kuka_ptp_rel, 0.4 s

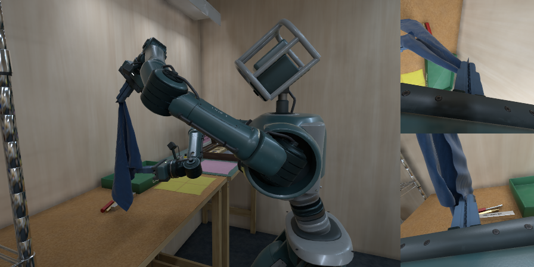R joints 100 11 -118 113 7 -95 -62, 536 0 170, 100 3 -8, 3 -100 0, 2. L joints 122 17 -79 74 -99 88 -44, 571 38 441, 69 -12 -71, 69 -16 70, 2. Torso joints 349. Base. Camera 101 801 434, 24 -96 -14, -97 -24 -2

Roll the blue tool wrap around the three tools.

R: GRIP(3.3)
L: GRIP(4.7)
